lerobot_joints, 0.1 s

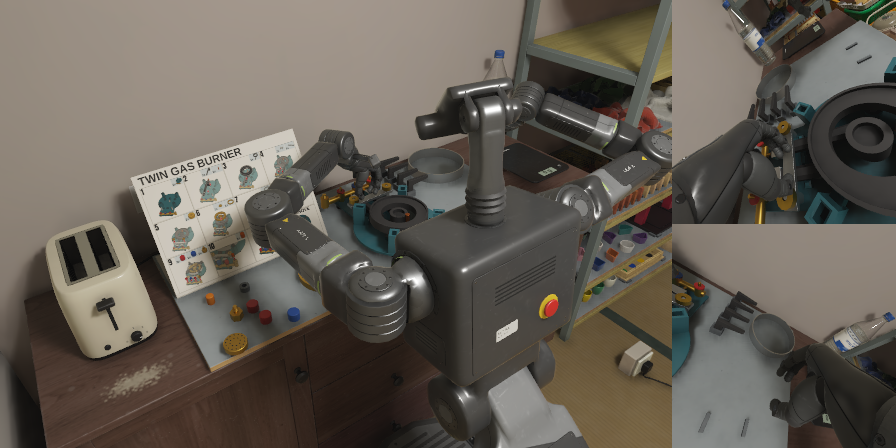R joints 149 90 -118 125 75 -84 48, 422 -412 167, 0 0 -100, 97 -25 0, 33, tips 15 23 124, 24 71 126, 7 71 125, -10 40 66, -21 40 59. L joints 98 9 -83 71 92 -58 -9, 565 -114 86, 1 -1 -100, -34 94 -1, 29, tips 9 -27 122, 24 -71 125, 6 -70 125, -10 -41 63, -22 -40 57. Torso joints 186. Base. Camera -425 557 847, 70 -40 -59, -53 -85 -5
{"right_j1.pos": 149.2, "right_j2.pos": 90.0, "right_j3.pos": -117.6, "right_j4.pos": 124.8, "right_j5.pos": 74.7, "right_j6.pos": -83.9, "right_j7.pos": 48.2, "right_grip.pos": 35, "right_thumb_x.pos": 14.7, "right_thumb_y.pos": 22.6, "right_thumb_z.pos": 124.2, "right_index_x.pos": 24.2, "right_index_y.pos": 71.1, "right_index_z.pos": 125.7, "right_middle_x.pos": 6.5, "right_middle_y.pos": 70.6, "right_middle_z.pos": 125.3, "right_ring_x.pos": -10.0, "right_ring_y.pos": 40.5, "right_ring_z.pos": 65.8, "right_little_x.pos": -21.2, "right_little_y.pos": 39.6, "right_little_z.pos": 59.0, "left_j1.pos": 97.9, "left_j2.pos": 8.9, "left_j3.pos": -83.5, "left_j4.pos": 71.5, "left_j5.pos": 92.3, "left_j6.pos": -58.1, "left_j7.pos": -9.3, "left_grip.pos": 30, "left_thumb_x.pos": 9.4, "left_thumb_y.pos": -26.9, "left_thumb_z.pos": 122.2, "left_index_x.pos": 24.0, "left_index_y.pos": -71.1, "left_index_z.pos": 125.1, "left_middle_x.pos": 5.8, "left_middle_y.pos": -70.5, "left_middle_z.pos": 124.7, "left_ring_x.pos": -9.6, "left_ring_y.pos": -40.6, "left_ring_z.pos": 63.4, "left_little_x.pos": -21.6, "left_little_y.pos": -39.5, "left_little_z.pos": 57.5, "t1.pos": 186.1, "forward.pos": 0.0, "left.pos": 0.0, "turn_left.pos": 0.0}

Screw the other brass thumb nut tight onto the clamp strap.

{"right_j1.pos": 149.4, "right_j2.pos": 90.0, "right_j3.pos": -117.4, "right_j4.pos": 125.3, "right_j5.pos": 74.8, "right_j6.pos": -84.3, "right_j7.pos": 48.6, "right_grip.pos": 34, "right_thumb_x.pos": 14.1, "right_thumb_y.pos": 22.5, "right_thumb_z.pos": 124.0, "right_index_x.pos": 24.2, "right_index_y.pos": 71.0, "right_index_z.pos": 125.7, "right_middle_x.pos": 6.9, "right_middle_y.pos": 71.1, "right_middle_z.pos": 125.3, "right_ring_x.pos": -10.0, "right_ring_y.pos": 40.6, "right_ring_z.pos": 65.4, "right_little_x.pos": -21.7, "right_little_y.pos": 39.5, "right_little_z.pos": 58.4, "left_j1.pos": 97.4, "left_j2.pos": 13.7, "left_j3.pos": -83.2, "left_j4.pos": 76.4, "left_j5.pos": 92.1, "left_j6.pos": -58.9, "left_j7.pos": -8.6, "left_grip.pos": 57, "left_thumb_x.pos": 12.4, "left_thumb_y.pos": -1.9, "left_thumb_z.pos": 123.2, "left_index_x.pos": 23.6, "left_index_y.pos": -70.5, "left_index_z.pos": 125.1, "left_middle_x.pos": 5.8, "left_middle_y.pos": -70.5, "left_middle_z.pos": 124.7, "left_ring_x.pos": -9.6, "left_ring_y.pos": -40.3, "left_ring_z.pos": 63.2, "left_little_x.pos": -21.3, "left_little_y.pos": -39.6, "left_little_z.pos": 57.5, "t1.pos": 186.2, "forward.pos": 0.1, "left.pos": -0.2, "turn_left.pos": 0.0}
